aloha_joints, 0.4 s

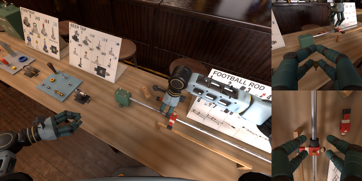R joints 51 44 -69 110 62 -92 87, 419 -155 136, 0 0 -100, 89 -45 0, 40, tips 19 -28 131, 19 28 131, -19 29 131, -19 -28 131. L joints -38 20 29 118 106 -73 3, 337 251 184, 51 -82 -26, -85 -52 0, 0, tips 19 5 131, 19 -6 131, -19 -13 131, -19 10 131. Torso joints 821. Base. Head 0 54. Camera 127 4 691, 58 0 -82, 0 -100 0
[-0.670, 0.343, 0.502, 2.056, 1.856, -1.269, 0.056, 0.00, 0.019, 0.005, 0.131, 0.019, -0.006, 0.131, -0.019, -0.013, 0.131, -0.019, 0.010, 0.131, 0.886, 0.772, -1.202, 1.918, 1.082, -1.601, 1.512, 0.36, 0.019, -0.028, 0.131, 0.019, 0.028, 0.131, -0.019, 0.029, 0.131, -0.019, -0.028, 0.131, 0.821, 0.000, 0.000, 0.000, -0.001, 0.951]

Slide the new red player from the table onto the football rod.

[-0.671, 0.342, 0.499, 2.061, 1.852, -1.265, 0.059, 0.00, 0.019, -0.003, 0.128, 0.019, 0.006, 0.126, -0.019, -0.002, 0.127, -0.019, -0.002, 0.126, 0.884, 0.778, -1.200, 1.919, 1.083, -1.596, 1.508, 0.36, 0.019, -0.028, 0.131, 0.019, 0.028, 0.131, -0.019, 0.029, 0.131, -0.019, -0.028, 0.131, 0.821, 0.003, 0.013, 0.047, 0.000, 0.949]
